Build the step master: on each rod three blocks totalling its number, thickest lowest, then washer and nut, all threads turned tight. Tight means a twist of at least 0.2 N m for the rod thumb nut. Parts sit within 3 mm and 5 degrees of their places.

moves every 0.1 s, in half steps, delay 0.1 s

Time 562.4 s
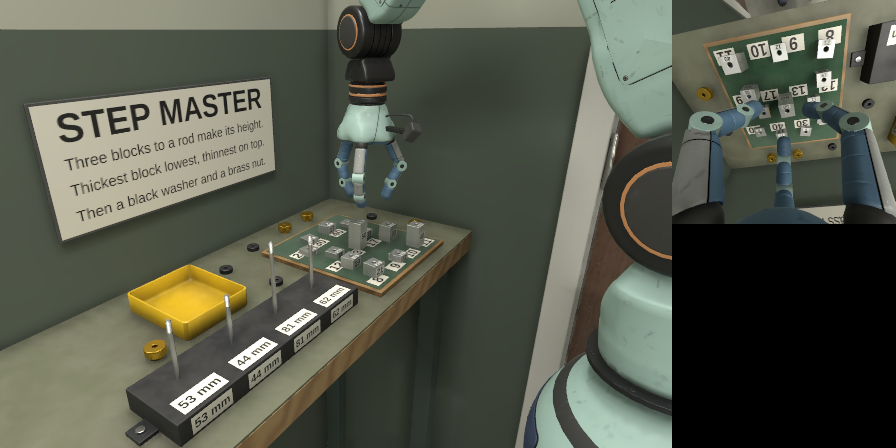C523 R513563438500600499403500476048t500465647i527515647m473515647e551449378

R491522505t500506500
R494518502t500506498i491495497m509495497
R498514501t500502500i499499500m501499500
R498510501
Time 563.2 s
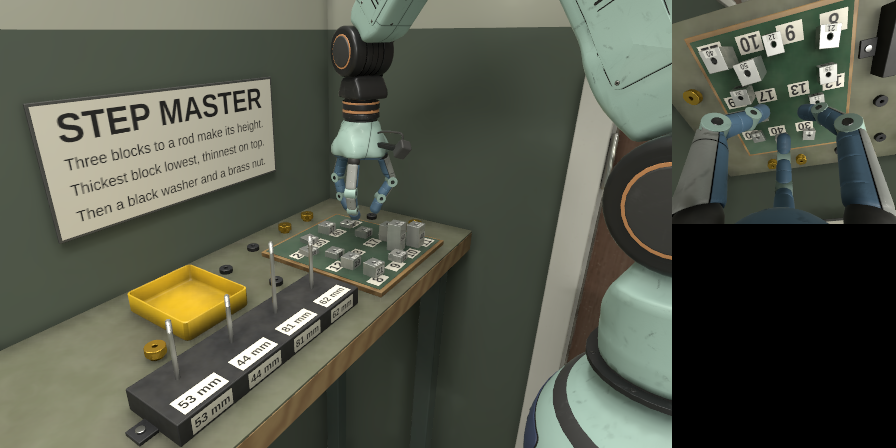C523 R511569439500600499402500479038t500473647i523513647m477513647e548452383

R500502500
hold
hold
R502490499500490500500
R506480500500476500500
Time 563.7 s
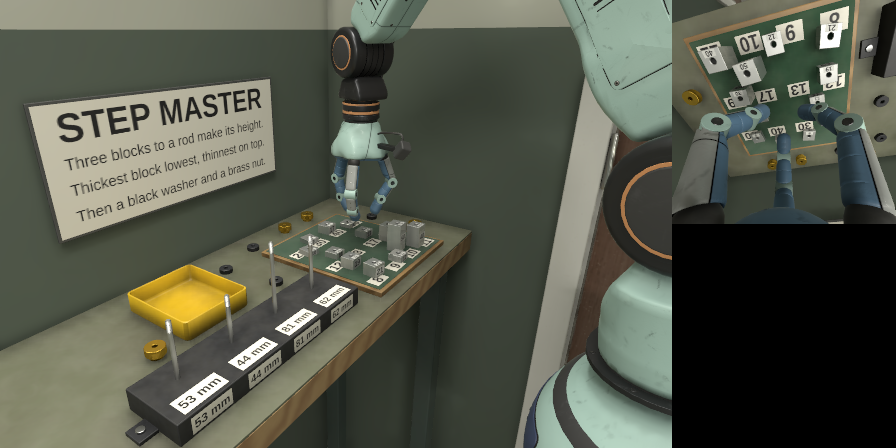C523 R511569439500600499402500479038t500473647i523513647m477513647e547452383

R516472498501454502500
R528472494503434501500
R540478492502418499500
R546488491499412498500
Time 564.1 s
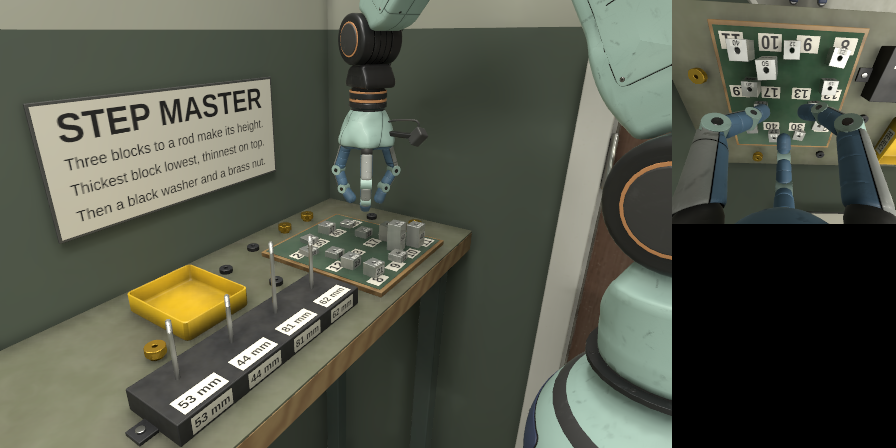C523 R514564438499600500414499448038t500473647i523513647m477513647e551449379

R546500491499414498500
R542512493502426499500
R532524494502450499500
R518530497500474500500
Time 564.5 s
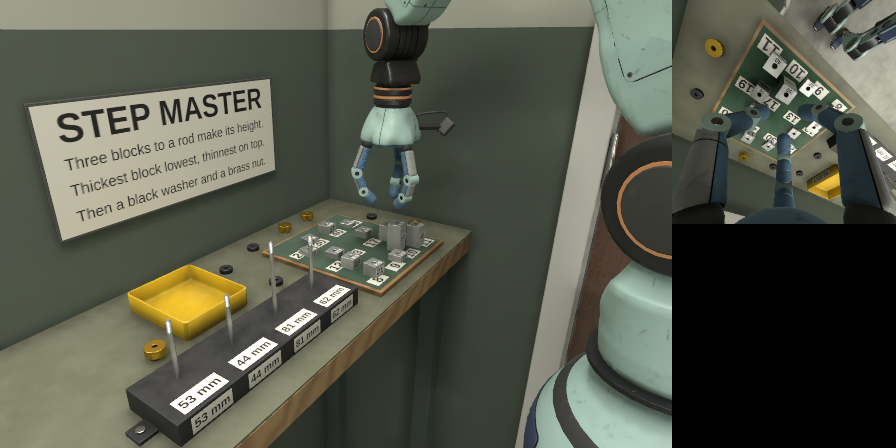C523 R524563437499600500460500408038t500473647i523513647m477513647e555446376

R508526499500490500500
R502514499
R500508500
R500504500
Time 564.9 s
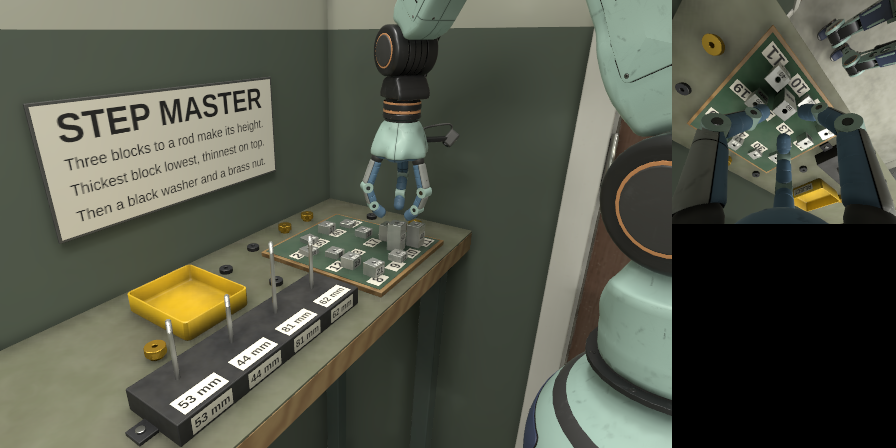C523 R526569436499600500472500404038t500473647i523513647m477513647e554447378

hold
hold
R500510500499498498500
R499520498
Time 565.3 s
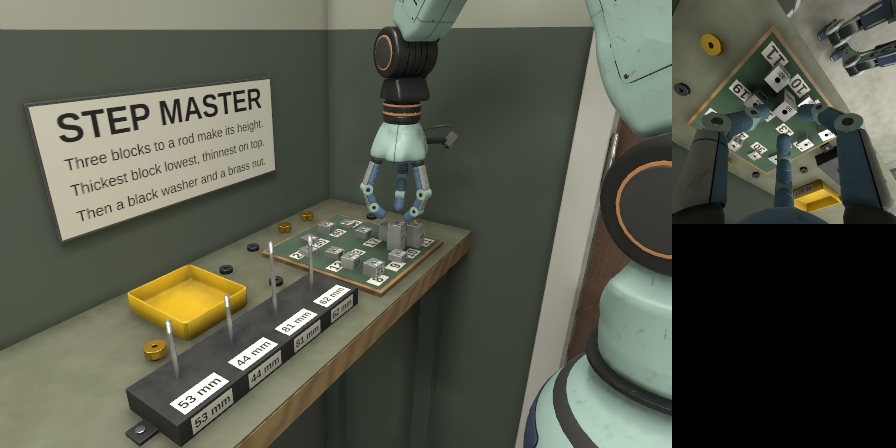C523 R527569436499600500471500404038t500473647i523513647m477513647e554448379

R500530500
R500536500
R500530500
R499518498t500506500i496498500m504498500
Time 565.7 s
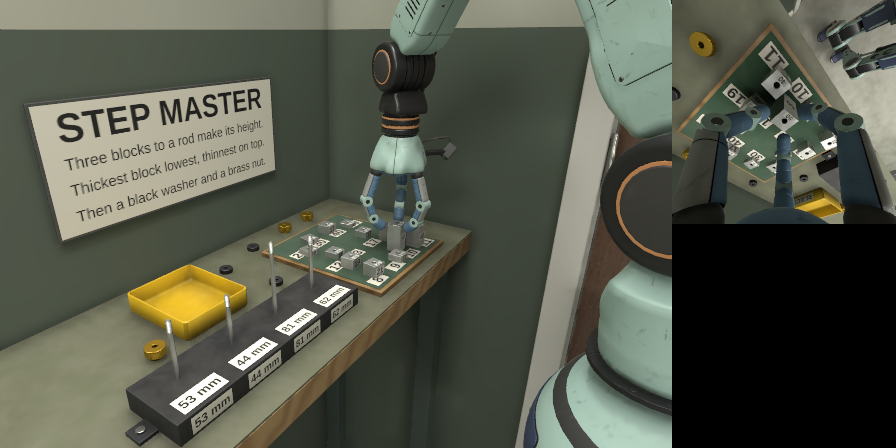C523 R527575436500600500472500404038t500473647i523513647m477513647e552450382

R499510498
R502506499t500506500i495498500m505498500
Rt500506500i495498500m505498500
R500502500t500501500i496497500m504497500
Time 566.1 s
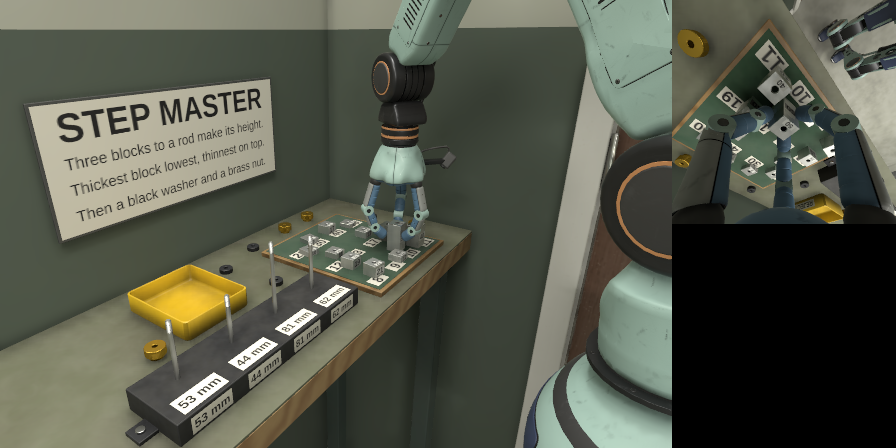C523 R527578436500600500472500404029t500478647i520511647m480511647e551451384

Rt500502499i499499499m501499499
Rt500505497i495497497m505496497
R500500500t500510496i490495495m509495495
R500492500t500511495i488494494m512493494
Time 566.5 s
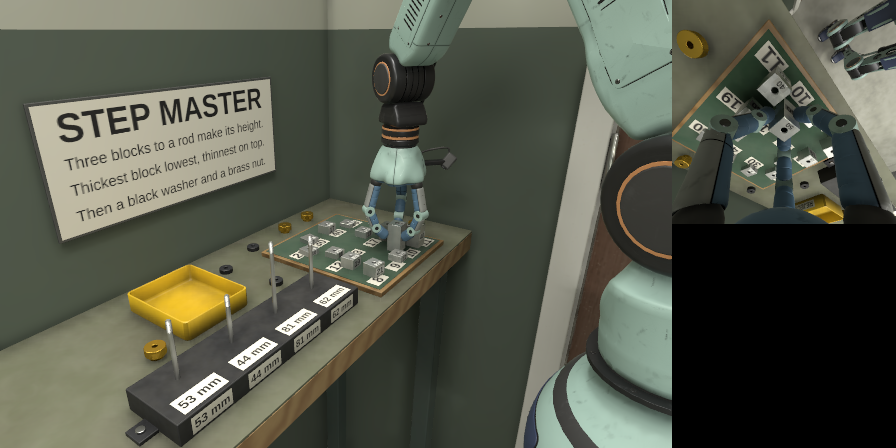C523 R527578436500600500472500404025t500480647i518510646m482511646e551451384

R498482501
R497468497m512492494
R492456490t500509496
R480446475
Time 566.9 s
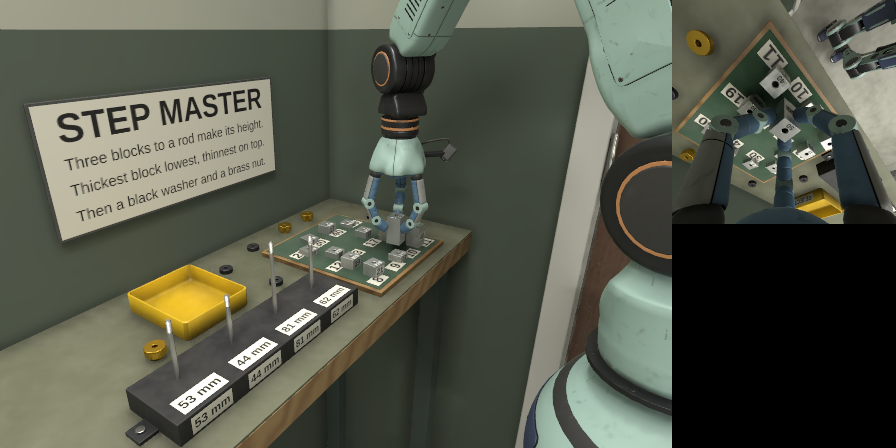C523 R526573435500600500472500404024t500481646i517510646m482511646e552449382

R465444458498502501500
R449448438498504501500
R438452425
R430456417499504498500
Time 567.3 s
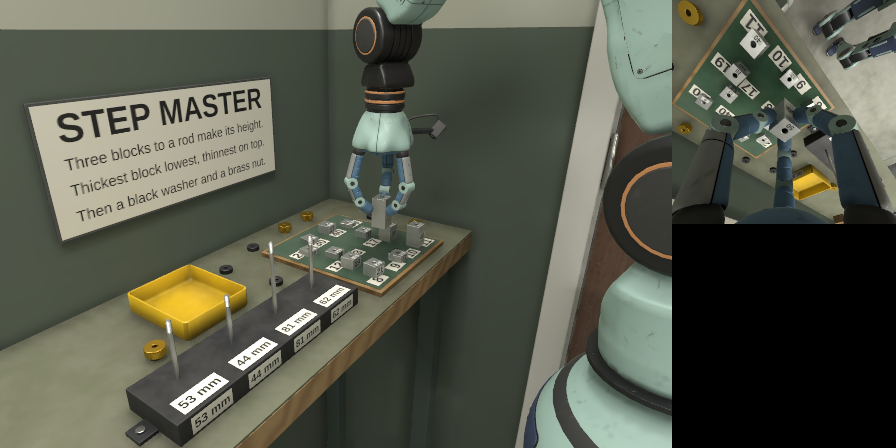C523 R517562425500600500471500404024t500481646i517510646m482511646e555445371

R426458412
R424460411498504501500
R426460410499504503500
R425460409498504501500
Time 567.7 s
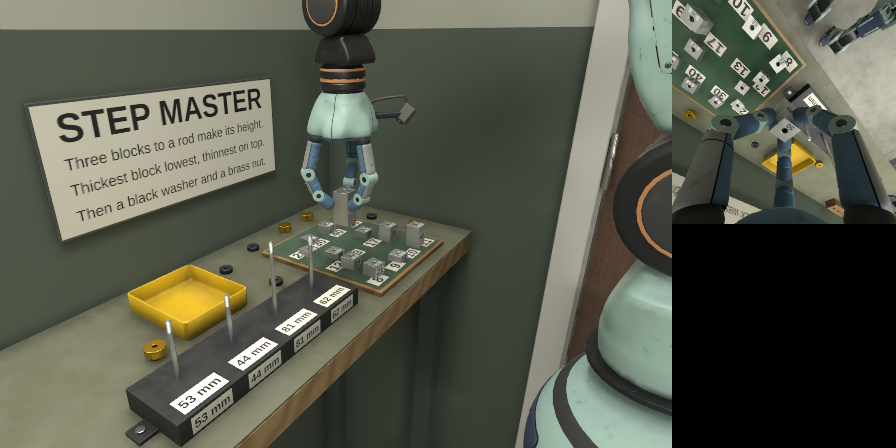C523 R502553406501600500468501405024t500481646i517510646m482511646e557442362

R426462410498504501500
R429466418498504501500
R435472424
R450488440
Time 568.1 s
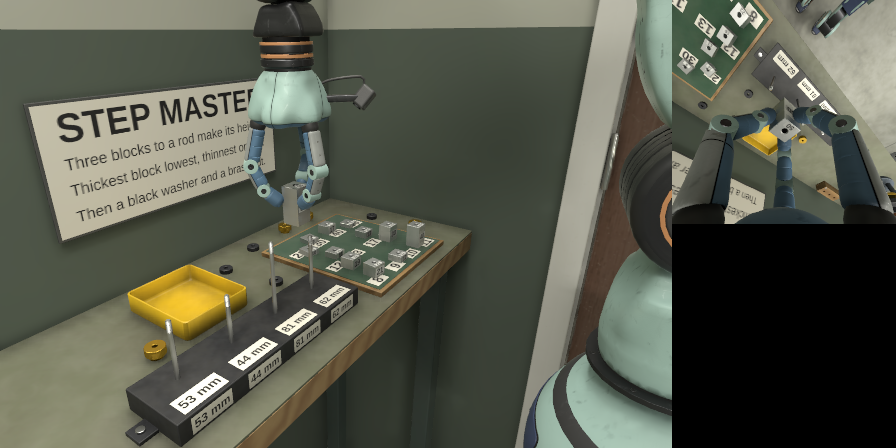C523 R486545387501600501465501406024t500481646i517510646m482511646e556441357

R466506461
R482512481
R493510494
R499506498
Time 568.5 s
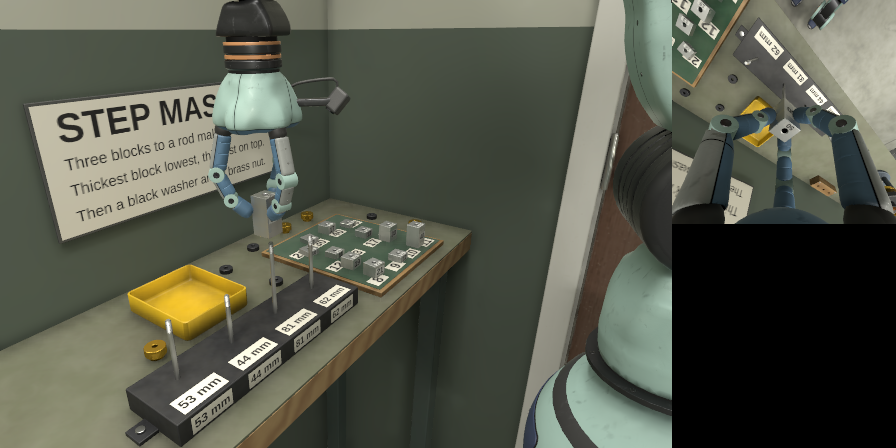C523 R480546380501600500465501406024t500481646i517510646m482511646e553442357

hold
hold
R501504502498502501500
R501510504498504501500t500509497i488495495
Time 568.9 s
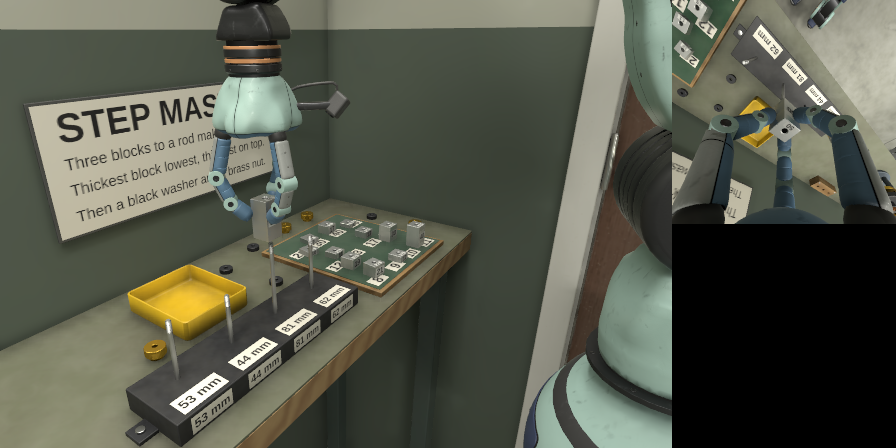C523 R480547379501600500465500406024t500481646i517510646m482511646e552442357

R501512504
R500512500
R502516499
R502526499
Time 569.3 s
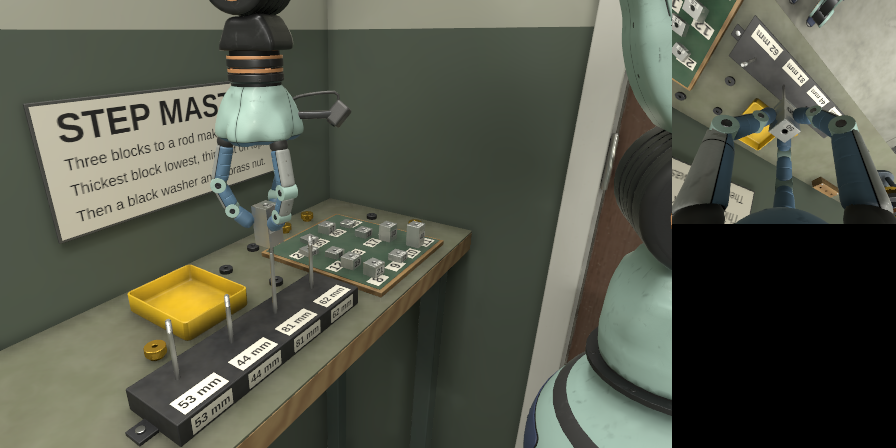C523 R480549380501600499463499407024t500481647i517510646m482511646e551443358

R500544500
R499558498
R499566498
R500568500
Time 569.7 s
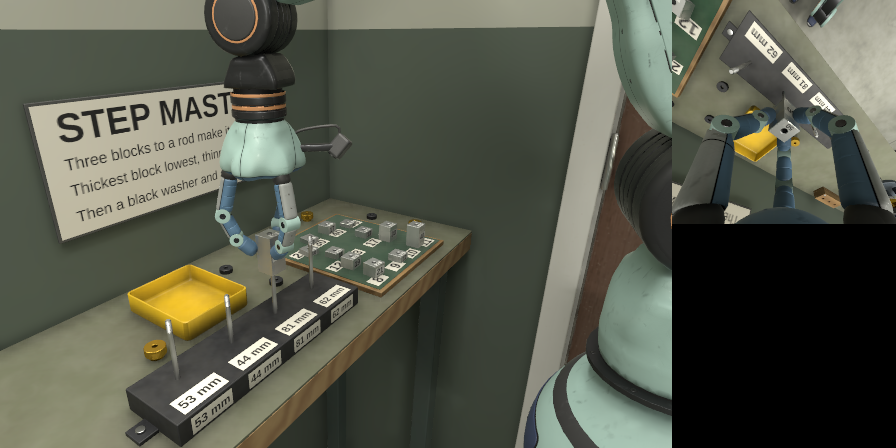C523 R481560380501600499464499407024t500481647i517510646m482510646e547444359

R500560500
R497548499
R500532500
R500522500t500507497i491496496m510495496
